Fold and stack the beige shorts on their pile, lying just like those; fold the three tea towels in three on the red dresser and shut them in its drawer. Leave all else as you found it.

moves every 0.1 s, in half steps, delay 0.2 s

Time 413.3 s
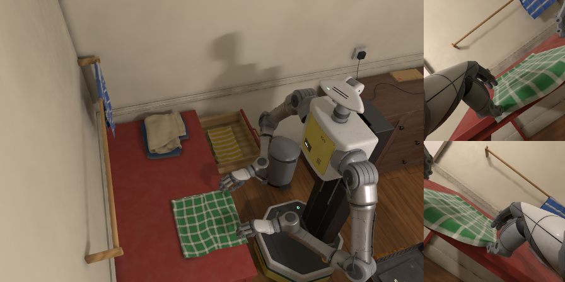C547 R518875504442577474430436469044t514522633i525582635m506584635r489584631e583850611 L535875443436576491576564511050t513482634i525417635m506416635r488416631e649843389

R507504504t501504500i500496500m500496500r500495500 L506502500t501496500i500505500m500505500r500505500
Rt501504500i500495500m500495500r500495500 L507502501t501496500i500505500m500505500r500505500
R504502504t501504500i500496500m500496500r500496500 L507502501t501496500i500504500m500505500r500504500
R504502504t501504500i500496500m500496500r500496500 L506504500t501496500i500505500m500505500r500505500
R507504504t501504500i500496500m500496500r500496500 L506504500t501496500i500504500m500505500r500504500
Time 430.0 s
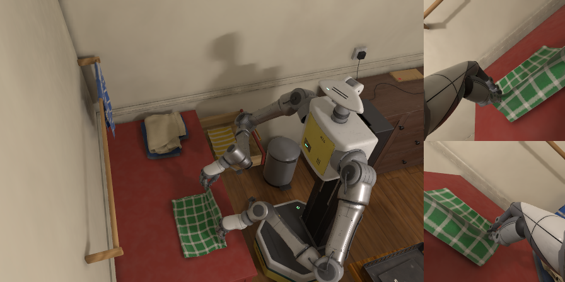C547 R490854497477597490410475464000t518548634i527557637m504553636r489551632e547837594 L508853433476597496595525516000t517460636i526447635m510444637r489449632e610826379

R460504490507502481500t505536480 L459506488504498482500t506454476
R459512488507502481500t505536480 L459512488504500482500t506454476
R457516490507500481500t505536480 L459516488502500480500t506454476e451474514
R459520491508500483500t505536480 L460518490502498480500t506454476e451476517
R460522490508502483500t505535480 L460520490504498482500t506454476e452480521
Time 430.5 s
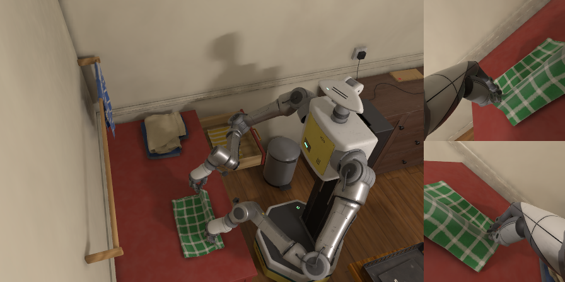C547 R479856494496600498407495463000t518548634i527558637m504553636r489551632e537830585 L497856430495600499598505518000t517460636i526447635m510444637r489449632e597820381

R463522489505502483500t505535480 L460522490504498482500t506454476
R463522489505500483500t505535480 L462522491502500483500t506454476
R464524491507500484500t505535480 L464522491503500486500t506454476
R464522491505502489500t505535480 L466522489503498486500t506454476
R467524491504502490500t505535480 L467524491501498487500t506454476
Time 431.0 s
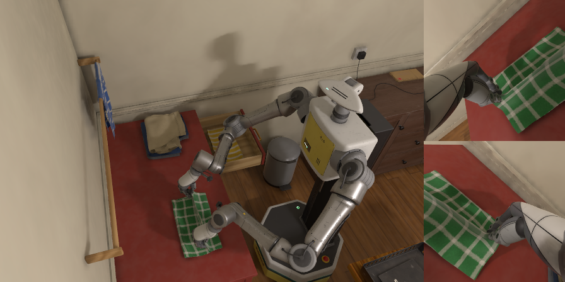C547 R468863491513599504408514464000t518549634i527558637m504553636r489551632e530824575 L487863427513599502597487518000t517460636i526447635m510444637r489449632e585814387

R467526494504502490500t505535480 L469526492501498490500t506454476
R470528494504502490500t505535480 L472526492501498490500t506454476
R473526493503502491500t505535480 L473524491501498490500t506454476
R477524495504500493500t505535480 L477524492501500493500t506454476
R482518496503500494500t505535480 L482518496500500494500t506454476
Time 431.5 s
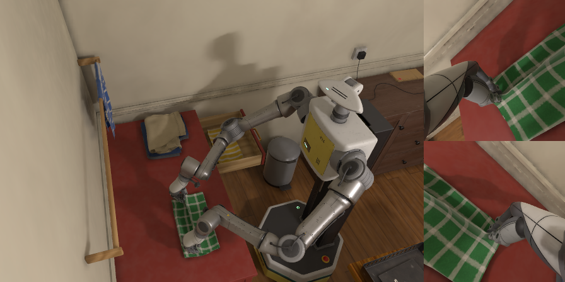C547 R460870488524597509409526466000t518549634i527558637m504553636r489551632e526819564 L478870425525597505595474520000t517460636i526447635m510444637r489449632e575812395

R487514496501502496500t505535480 L489514497501498496500t506454476
R493508499t505535480 L493508499500500497500t506454476
R497504500501500499500t505535480 L496504499t506454476
Rt505535480 L500500500500500500500t506454476
Rt505535480 Lt506454476
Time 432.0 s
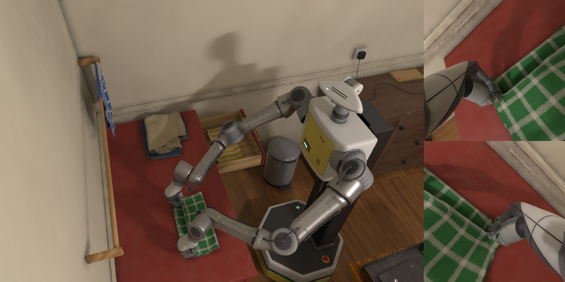C547 R456875487529595510411531468000t518549634i527558637m504553636r489551632e525817556 L474875423530595506593469520000t517460636i526447635m510444637r489449632e569811402

Rt505535480 Lt506454476
Rt505535480 Lt506454476
Rt505535480 Lt506454476
R501498501499500501500t504535480 Lt506455477
R501500501497500506500t503527486i494479491m502491494r500503500 L501498501499500504500t505463483i495517492m496511494r500498500
R500500500496500510500t501512495i496488495m502496497 L500500500497500511500t503477492i497508496m496507496
R499500499495500514500t499496500i498499498m502505499r500505500 L499500501496500516500t501494498i499497500m498500498r500494500
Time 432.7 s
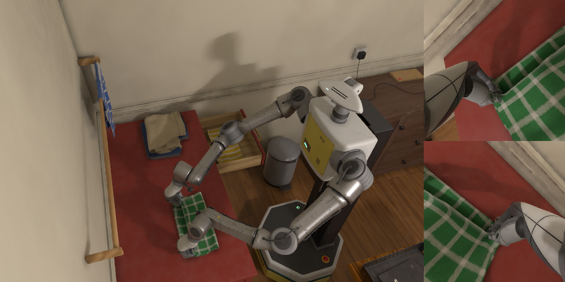C547 R455875487529595510411531467000t518549634i527558637m504553636r489551632e525816555 L474875423530595506593469520000t517460636i526447635m510444637r489449632e569811402

R497500497495500517500t499497500i500496498m501502499 L496500502496500518500t501495499i500500499m499501499r500497500
R497502497493500519500t499493501i499498498m501505500r500505500 L494502500495500520500t500499499i500498499m500498499r500495500
R497506497492500520500i499498498m501504500e509516517 L494504500496500521500t500498499i500501499m500500499r500498500
R494504497492500520500t499493501i499504499m501507500r500506500 L493504499496500521500t500501498i500497498m500497498r500495500
R491500497492500520500t500498500i500502500m500502500r500502500 L492500500496500521500t500500499i500499499m500499499r500499500
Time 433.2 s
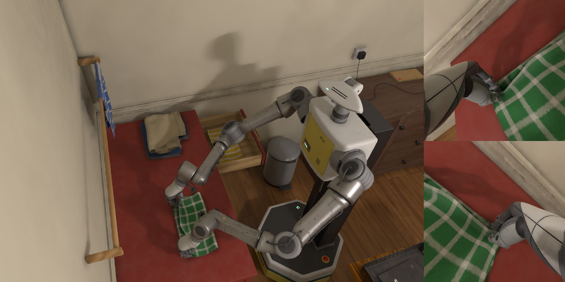C547 R454876486516598506407517466000t517544634i525558636m506557635r489557631e527821560 L472876423516599503596483521000t517458635i525442636m506442636r489444632e573815399

R489498497493500521500t500497500i500505501m500503500r500504500 L490498499496500521500t500503499i499495499m500495499r500496500
R489496497493500521500t500500499m499501500 L489496497496500521500t499504500i500497501m500497500e510512498
R487496496493500519500t499496500i500505500m500504500r500505500 L486496497496500518500t499506501i500494501m500494501r500494500
R484496496493500516500t500499500i500501500m500501500r500501500 L484496496496500516500t499504501i500498501m500497501r500496500
R483498495495500511500t499496500i500504500m500504500r500504500 L482496496497500514500t499506500i500495500m500495500r500494500
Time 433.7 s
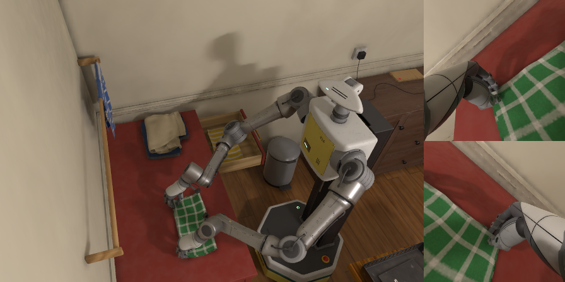C547 R450876485497600499406497466008t517538634i524562635m507563635r489563631e530825564 L468876422497600499598503521006t517460634i525438634m507438634r489438631e578820398

R483498495496500510500t500499500i500501500m500501500r500501500 L482496496497500511500t500501500i500499500m500499500r500499500
R483494495497500509500t499496500i500505500m500505500r500505500 L482496496499500507500t499504500i500496500m500497500r500496500
R482494496497500506500t500499500i500501500m500501500r500501500 L483494495500500506500t500501500i500499500m500499500r500499500
R484490496t499496500i500504500m500504500r500504500 L483488495t499505500i500495500m500495500r500495500
R486484495t500499500i500501500m500501500r500501500 L486484497t500501500i500499500m500499500r500499500
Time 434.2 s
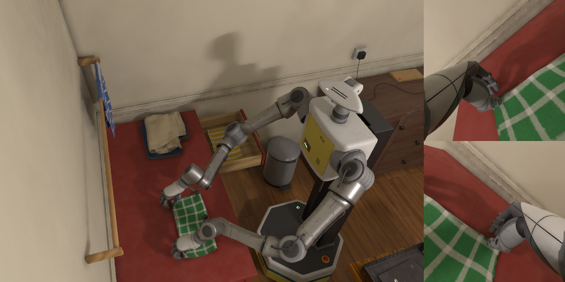C547 R444876483487599495407486466015t516535634i524566635m507566635r489567631e531827563 L462876421487599497597514521016t516465634i525433635m507433635r489433631e578821400

R489476497500500500500t499496500i500504500m500504500r500504500 L490478499t499504500i500496500m500496500r500496500
R493472499501500499500t500499500i500501500m500501500r500501500 L493472499500500497500t500501500i500499500m500499500r500499500
R499466499501500496500t499496500i500504500m500504500r500504500 L497464500501500496500t499504500i500496500m500495500r500496500
R503462500501500496500t500499500i500501500m500501500r500501500 L501462501501500496500t500501500i500499500m500499500r500499500
R504468501501500496500t499496500i500504500m500504500r500504500 L504470501501500496500t499504500i500496500m500496500r500496500
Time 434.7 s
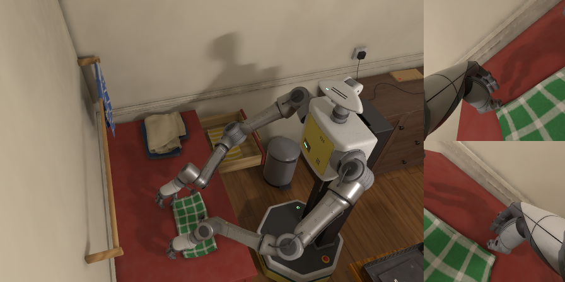C547 R440872482487599495407486466024t515531634i525571635m507571635r489571631e529824561 L458871420486599497597514521025t515470634i525429635m507429635r488428632e575819400

R504476501501500496500t500499500i500501500m500501500r500501500 L506476503500500494500t500501500i500499500m500499500r500499500
R510484504501500496500t499496500i500504500m500504500r500504500 L510484504t499504500i500496500m500496500r500496500
R519490507503500497500t500499500i500501500m500501500r500501500 L519490507501500496500t500501500i500499500m500499500r500499500
R534492508503500494500t499496500i500504500m500504500r500504500e499498516 L534492511501502493500t499504500i500496500m500496500r500496500
R550492512504498490500t500499500i500501500m500501500r500501500 L548492516501502490500t500501500i500499500m500499500r500499500
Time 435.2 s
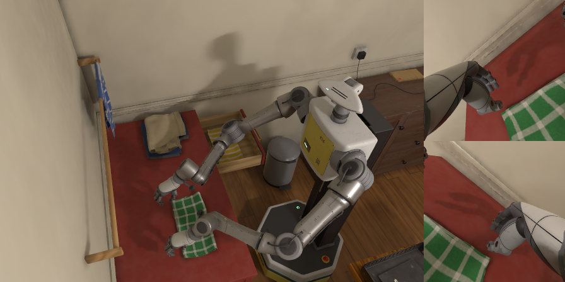C547 R441865482491599496407490466030t515528634i525574635m507574635r489575631e527820561 L459865420490599498597510521032t515473634i525425635m507425635r488425632e574815398

R564494517505498489500t499496500i500504500m500504500r500504500 L563492518503502489500t499504500i500496500m500496500r500496500e519496474
R572494517504498487500t500499500i500501500m500501500r500501500 L570494523504502487500t500501500i500499500m499500500r500499500e523496473
R577498518505498486500t499496500i500504500m500503500r500504500 L575498522503502486500t499504500i500496500m500497500r500496500e524502475
R577502518507498484500t500499500i500501500m499500500r500500499 L576502525501502484500t500501500i500499500m500499500r500500499e522504480
R577506518505498486500t499496500i500504500m500503500r500503500 L576508525502502483500t499504500i500497500m500496500r500497500
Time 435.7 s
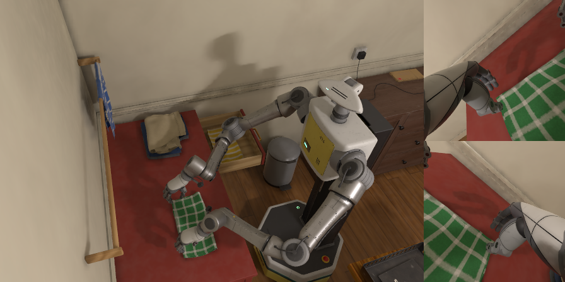C547 R455863485498600499406498465039t514524634i525578635m507579635r489579632e528822569 L472863424498600500598502519040t514477634i525421635m507421635r488420632e580815392

R575510520505498486500t500499500i501500500m500501500r500501500 L574510524504502484500t500501500i500501500m500499500r501500500
R568514518505498486500t499496500i500503500m500504500r500504500 L566512524503502486500t499504500i500497500m500497500r500496500
R558512514504498487500t500499500i500501500m500501500r500501500 L556512520501500487500t500501500i500499500m500499500r500499500
R543510510504498490500t499496500i500504500m500504500r500504500 L541510515501500490500t499504500i500496500m500496500r500496500
R527508507t499494500i500506500m500506500r500506500 L527508509501502493500t499506500i500494500m500494500r500494500
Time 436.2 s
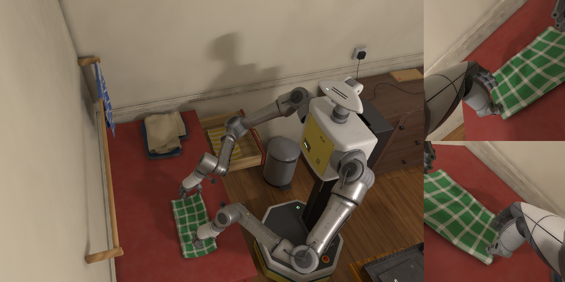C547 R475865490509599504407510464044t514521634i525581635m506581635r489582631e533827577 L492865431510599501598490518046t514480634i525419635m506418635r489418631e587817386

R516504504501500496500i500506500m500506500 L514504505
hold
hold
hold
R500508503 L500506503
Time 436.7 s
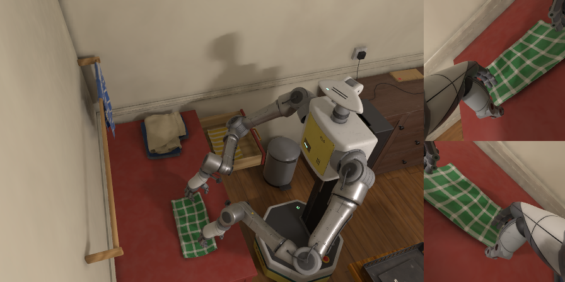C547 R482867492515599506408516463058t513514634i525588635m506588635r489589631e534829578 L498867433515599502597485517059t512487634i525412635m506411635r489411631e590819386

R499518504 L499518504
R500526503 L500526503
R501528501 L501528501
R504526501 L504526501
R509520503 L509520503
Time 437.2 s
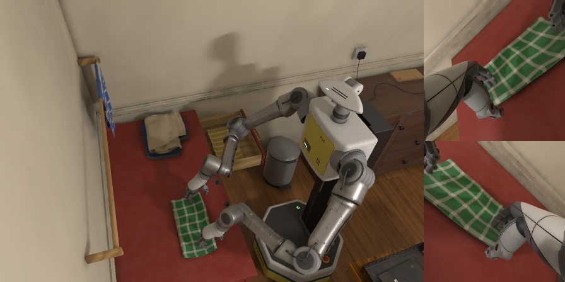C547 R481872492515599506408516463059t512514634i525588635m506588635r489589631e535830578 L498872434515599502597485517060t512487634i525412635m506411635r489411631e590820387

R510512504 L511512503
R513508504e502500504 L513508504
R513504504 L513506504
R513504504 L513504504
R513504504 L513502504
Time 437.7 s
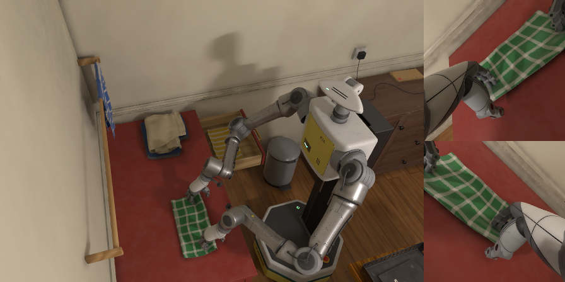C547 R483877493515599506408516463059t512514634i525588635m506588635r489589631e537832579 L500876434515599502597485517060t512487634i525412635m506411635r489411631e592823388

R514502505 L514502505
R517500505 L517502505e504498496
R520500505 L520500505
R526500508 L527500507
R531500511 L533500509
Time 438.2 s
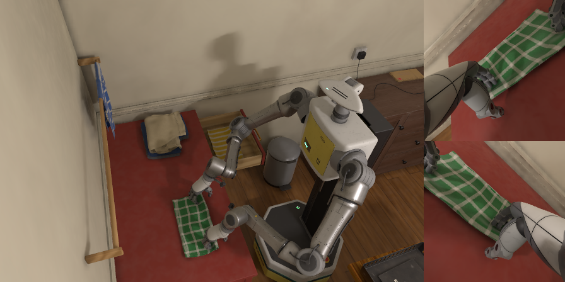C547 R487877494515599505408516463059t512514634i525589635m506589635r489589631e539833581 L503877435515599502597485517060t512487634i525411635m506411635r489411631e594824387

R538500512 L538500512
R544500512 L543500513
R546500513 L546500513m500501500
R547500515 L548500513
R548500513 L548500513
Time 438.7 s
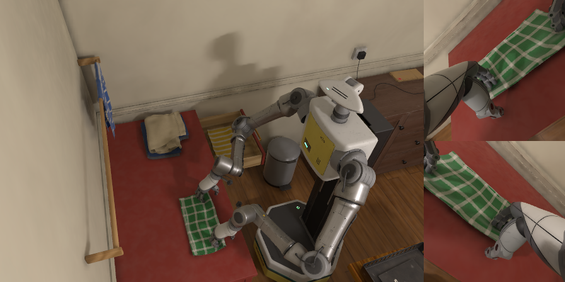C547 R496877497514599505408515463059t512514634i525589635m506589635r489589631e543836585 L513877438514599502597485517060t512487634i525411635m506411635r489411631e599826385

R548500513 L547500515
R548500513 L547500515e521504492
R547500515 L548500513e521504492
R546500513e513506515 L548500513e521506495
R544500512 L546500513
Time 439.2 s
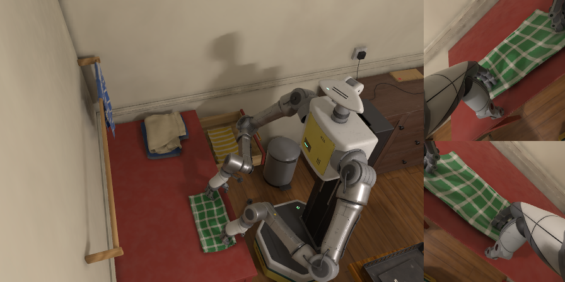C547 R508877500514599505408515463059t512514634i525589635m506589635r489589631e549840590 L525877441514599502598486517060t512487634i525411635m506411635r489411631e607828383

R541500512 L540500513
R538500512 L537500511
R533500509 L533500509m500500501
R528500508 L528500508
R521500507 L521500507
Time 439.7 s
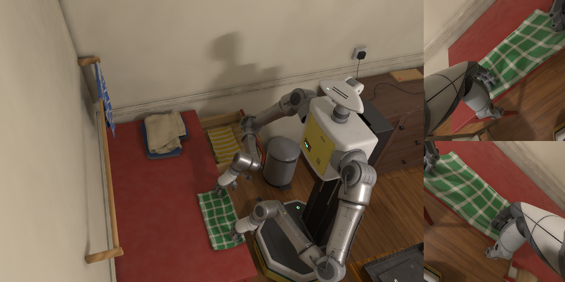C547 R519877503514599505408515463059t512514634i525589635m506589635r489589631e554842594 L536877444514599502597485517060t512487634i525411635m506412635r489411631e613830382

R517500505 L517502505
R513500504 L513502504
R509498503 L510500504
R506494503 L506496503
R504490501 L503490500
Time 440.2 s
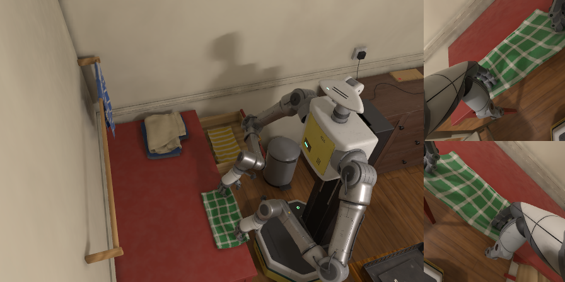C547 R524877504514599506408515463059t512514634i525589635m506589635r489589631e557844596 L541877446514599502597485517060t512487634i525411635m506411636r489411631e616832382

R503490500500500503500 L501490501500500503500m500500499
R503492500497500506500 L503492503500500506500
R503492503495500511500 L504492501497500511500
R504492504493500516500 L506490500498500517500
R507492504492500523500 L507492501496500524500e528508499
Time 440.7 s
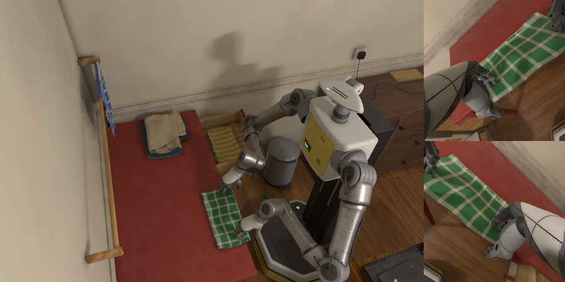C547 R524876505512599504408512463059t512514634i525589635m506589635r489589631e557844596 L541875446512599502598488517060t512487634i525411635m506411635r489411631e617832381

R509494503491500527500t500499500r500501500 L507496504495500528500e535512501
R510500501488500530500 L507500507494500533500e544520506
R508506500485498533500m500501500 L507504507494500535500i500499500m500499500r500499500e551524510
R510510498485498536500i500501500e543510527 L507510510495502537500e553526514
R510512498485498536500 L507512513495502537500e553526517
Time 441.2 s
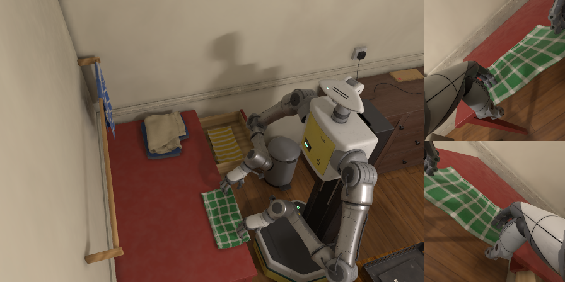C547 R525874504488599495408487463060t512513634i525589635m506589635r489590631e564846601 L541874446487599497598513517060t512487634i525411635m506411635r489411631e626835382

R510514498485498536500 L506514511495502537500e551524519
R508514500487498534500 L506514508494502538500e550520517
R509514503484498534500 L509514505494502538500
R509514503484498534500 L509516503495502537500
R507514504484498534500 L509516503495502537500
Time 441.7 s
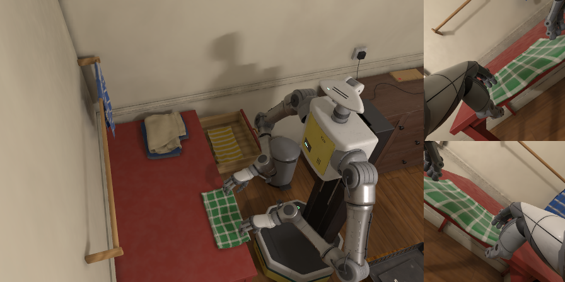C547 R525877504458589483418454465061t512513634i525590635m506590635r489590631e576849608 L541877448455589492588546514061t512487634i525411635m506410635r489410631e639841386

R507516504485498533500e524502509 L507516501495502537500
R507516504487498531500e513500504 L507514501497502535500
R506514503488498530500e506502500 L506514500496502533500
R503512503489498523500e500502497 L506512500498502526500
R503510503490498519500e496502496 L504508498498502520500
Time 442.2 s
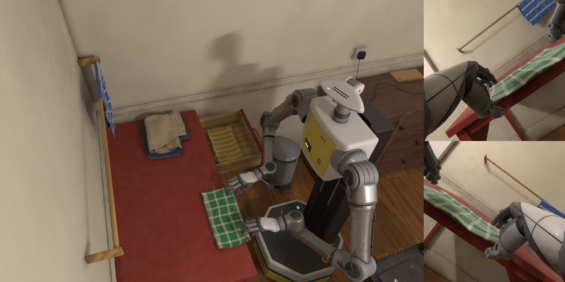C547 R526880504434569471437428472061t512513634i525590635m506590635r489590631e585850611 L542880449428569489568573510061t512487634i525411635m506410635r489410631e649844390

R503506503493500513500e496500496 L503504500497502514500
R503504500496500507500 L503504500499500507500
R501500501499500504500 L503502500500500503500
L501500501
hold
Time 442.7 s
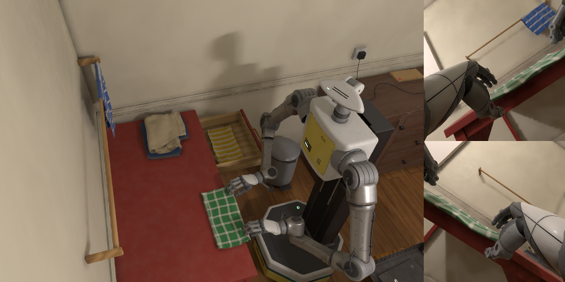C547 R526881504425558467447418477061t512513634i525590635m506590635r489590631e585851610 L543881448419558488557582508061t512487634i525411635m506410635r489410631e648845391

hold
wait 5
R496498499 L496498499
R491496497 L490496496
R483494495 L483496495
R477494495 L479494493
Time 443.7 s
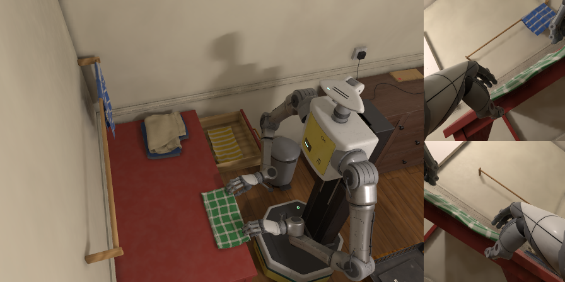C547 R526881504425557467448418477061t512513634i525590635m506590635r489590631e584851610 L542881448419558489557582508061t512487634i525411635m506410635r489410631e648845391

R476494493 L476494493
R476494493t500501500i500499500m500499500r500499500 L474494495t500499499i500501500m500501500r500501500
R482492496t500504499i500497500 L482492496t500496499i500503500
R489490497t500501500i500498500 L490488496t500499499i500502500
R497486500t500503500i500498500m500498500r500498500 L497486497t500499500r500503500
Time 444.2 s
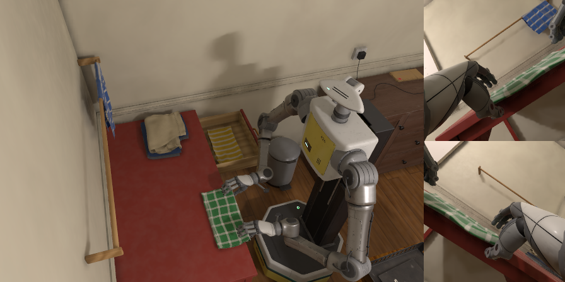C547 R519880502425557467448418477060t512513634i525589635m506589635r489589631e581850609 L535880446419558489557582508060t512487634i525411635m506411635r489410631e644845391

R501484501t501512499i499493500m500495500r500495500 L501484499t500491500i500505500m500503500r500507500
R503486503t500503500i500497500m500497500r500497500 L504486501t500499500i500501500m500501500r500501500
R504490504t500502500i500496500m500495500r500495500 L506490503t500497500i500504500m500504500r500502500
R506496503t500503500i500497500m500498500r500494500 L506494500t500499500i500503500m500505500r500503500
R506500503t501512498i500493499m500496499r500494500 L506500500t501496500i500505500r500505500
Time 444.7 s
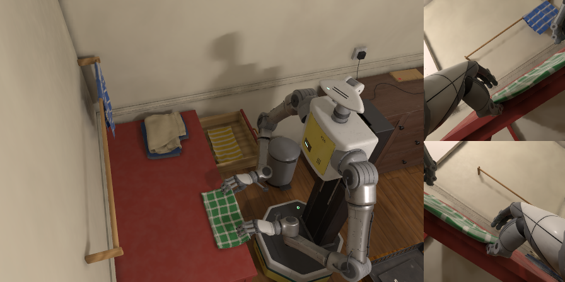C547 R519877502425557467448418477047t514521634i524583635m506585635r489585631e581850609 L535877446419558489557582508051t513481634i525415635m506413635r489414631e644844390

R506502503t500501500i500498500m500498500r500499500 L506504500i500505500m500504500r500505500
R504502504t500500501i500497500m500495500r500498500 L506504500t501497500i500505500m500504500r500505500
R503504503t500498501i500498501r500497500 L506502500t500497500i500504500m500504500r500505500
R503504503t500503500i500496500m500495500r500495500 L504502501i500504500m500504500r500505500
R506502503i500496500m500495500r500495500 L504504501t500497500i500504500m500504500r500504500
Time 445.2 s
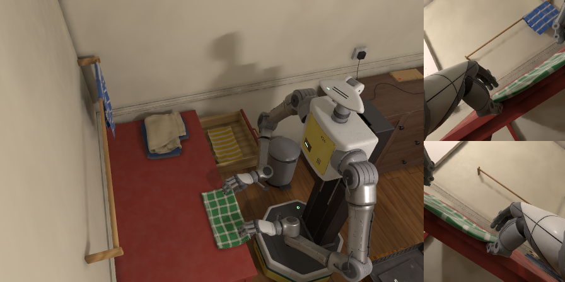C547 R519877503425557467448418477039t514524634i525578635m506580635r489580631e581850610 L536878446419558489557582508041t514478634i525422635m506420635r489421631e645844390

R506502503t501508499i500496499m500498500r500495500 L506504500t500497500i500504500m500504500r500504500e494498497
R504504504t500501500i500499500r500499500 L506502500t500497500i500504500m500504500r500504500
R503504503t500502500i500497500m500497500r500497500 L506502500t500497500i500504500m500504500r500504500
R504502501t500502500i500497500m500495500r500496500 L504502501t501497500i500504500m500504500r500504500
R506502503i500496500r500495500 L504502501t501495500i500504500m500504500r500504500
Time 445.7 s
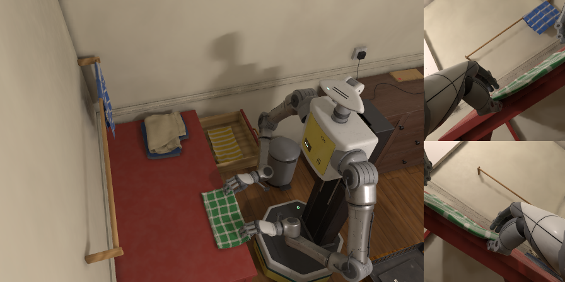C547 R520879503425557467448418477029t515530634i525574635m506575635r489574631e582850610 L537879446419557489557582508031t515474634i525428635m506426635r489428631e645844390

R504504504t501504500i500496500m500495500r500495500 L504504501t501497500i500504500m500504500r500504500
R504504504i500496500m500495500r500495500 L507504501t501496500i500505500m500504500r500504500
R506502503t500503500i500496500m500495500r500496500 L506502500t501497500m500504500r500504500
R506502503t500503500i500496500m500495500r500495500 L506502500t501495500i500504500m500504500r500504500
R503502503t500503500i500496500m500495500 L506504500i500504500m500504500r500504500
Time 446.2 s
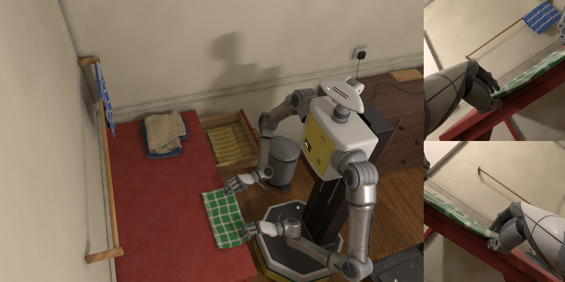C547 R521880504425557467448418477018t516533634i525568635m506567635r489566631e582850610 L538880446419557489557582508019t515469634i525435636m506432635r489434631e645844390

R503502503t500503500i500496500 Lm500504500
Rt501503500i500497500 L503502500t500497501
Rt501503500i500498500 Lt500497501
Rt501508498i499495499m500497499r500497500 Lt501496500m500501500
Rt502522492i498488495m500493497r500494500 L501498501t501487496i499509498m500504499r500503500
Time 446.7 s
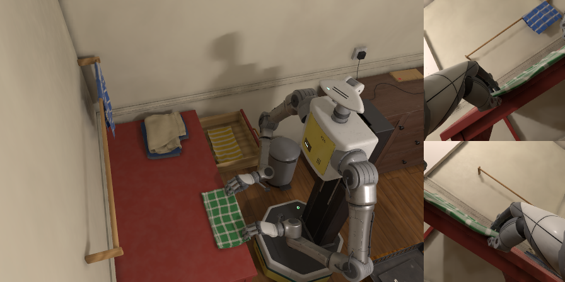C547 R522881504425557467448418477008t516537634i525562635m506562635r489562631e583850610 L538881446419558489557582508010t516464634i525439636m506438635r489438631e646844390

Rt504533484i497481491m500489495r500494500 Lt503474489i497517494m500509497r500507500
R501500501t504533483i497481491m499489495 Lt504465481i496523489m500512494r500507500
Rt504532483m499489495 Lt504466482m499512495
Rt504532483i499481491m499489495r500497499 Lt504468483i496523489m499511495
Rt504532483 Lt504468483r500502500
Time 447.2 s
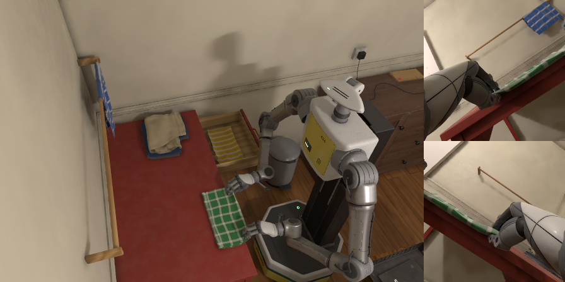C547 R522881504425557467448418477000t518543633i520559634m506559634r489557632e583850610 L538880446419557489557582508000t518456633i524441636m507440635r489444632e646844390

Rt504532483i502480491m500489495 Lt504468483m500512495
Rt504532483 Lt504468483i496524489r500502500
Rt504532483i499479491m499488495 Lt504467483
R501502501t504532483 Lt504467483r500502499
Rt504532483r500498500 Lt504467482m499513494r500502499
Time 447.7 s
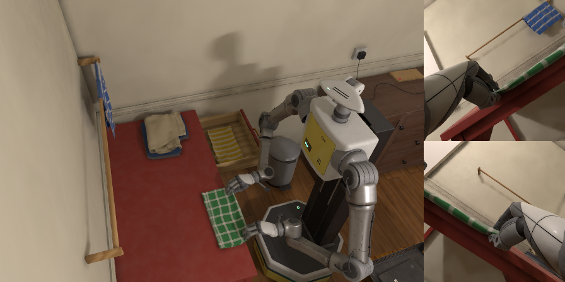C547 R522880504425557466448418477000t518544633i518560634m506559634r489556631e583850610 L538880446419557489556582508000t518456633i524441636m507440635r489446632e646844390

Rt504532483r500497500 Lt504467482i496525488r500503499
Rt504533483i497479490m500487494 Lt504467482
Rt504533483 Lt504466482m498513494
Rt504533483 Lt504466482
Rt504533482r500497499 Lt504466482
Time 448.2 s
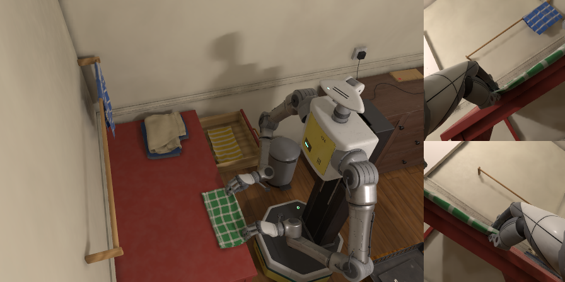C547 R522880504425557467448418477000t518544633i523559635m505559635r489556632e583850610 L538880446419557489556582508000t518456633i524441636m508440635r489447632e646844390

Rt504533482 Lt504466482
Rt504533482 Lt504466482
R501498501t504533482 L503500500t504466482
R500492500500500497500t504533482 L501494501t504466482i496526488
R500482500501500496500t504533482 L500484500500500497500t504466482
R499472501501500496500t504533482i499478489 L499474499500500494500t504466482
R497460500501500496500t504533482e492492509 L497462500500500494500t504465482m498513494
R496452499503500494500t504533482e489490509 L496450499501500493500t504465481
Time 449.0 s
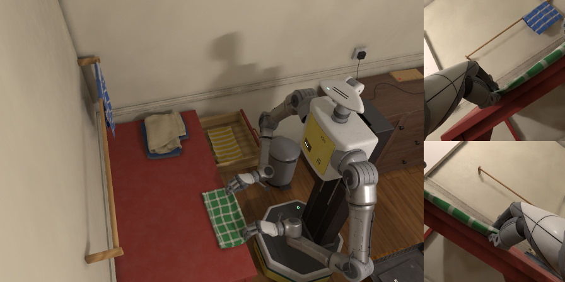C547 R521879504426559467447419476000t518544633i522560635m506558635r489554632e583850611 L538879446419558489557581508000t518456633i524442636m507441636r489448631e646844389

R493446499504500490500t504533482e489492506 L491444497501500490500t504465481
R490440499504500490500t504533482e489494503 L489440497501500490500t504465481i495525488
R489438497504500490500t504533482e484494499 L489438497501500490500t504465481m501512494
R489438497504500490500t504533482e477494495 L489436497500498489500t504465481
R489438497505502489500t504533482e473494491 L489436497501498487500t504465481e473486485
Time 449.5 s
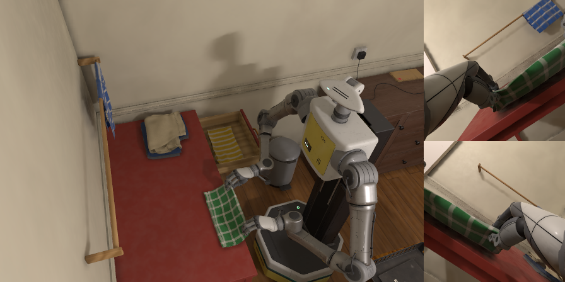C547 R520866504431565469441424474000t518544633i522560635m506558635r489553632e580848613 L536866445424565490564576509000t517456633i525442636m505443635r489449631e646841386

R490436499505502489500t504533482e469494487 L491438497501500487500t505464481e469482484
R491436497505500489500t504533482e464492485 L491438497501500487500t505464481e467482485
R491438497505500489500t504533482e459492482 L493438499503500489500t505464481e462486488
R493438499504500490500t504533482e457490478 L493438499501500490500t505464481e459484488
R494444500504500490500t504533482e460490478 L493444499500500489500t505464481e457484490
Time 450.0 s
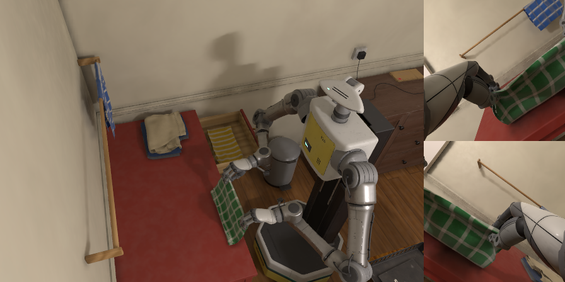C547 R517850503438574472433432470000t518544633i522560635m506557635r489553632e573846611 L534850444433574491573568510000t518456633i527443636m507442636r489449631e639837382

R497454500505500491500t504533482e466490478 L497452500501498490500t505465481e462484494
R499462499504502493500t504533482e470492479 L500462500501498493500t505465481m499513493e469486495
R500472500t504533482e476494485 L500474500500500494500t505464481e476490496
R500482500501500499500t504533482e484496490 L500482500t505464481
R500490500501500499500t504533482 L501490501499500499500t505464481
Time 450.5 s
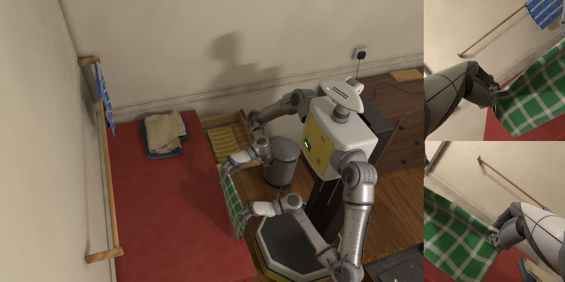C547 R515837503445580475427440468000t518544633i522560635m506557635r489553632e563843606 L532837444440580492579560511000t518456633i527443636m507442636r489449631e630833379

R501494501t504533482 L501494501t505464481
Rt504533482 Lt505464481
Rt504533482 Lt505464481i493525488
Rt504533482 Lt505464481
Rt504533482 Lt505464481i493525488
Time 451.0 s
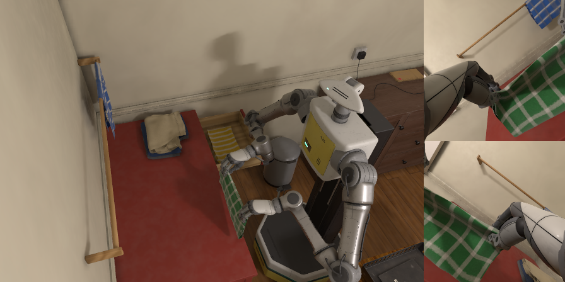C547 R515835503446581476426441467000t518544633i522560635m506557635r489553632e561843604 L532835444442581491580559511000t518456633i527443636m507442636r489449631e627832379

Rt504533482 Lt505464481
Rt504533482 Lt505464481
Rt504533482 Lt505464480
Rt504533482 Lt505464480
Rt504533482 Lt505464480
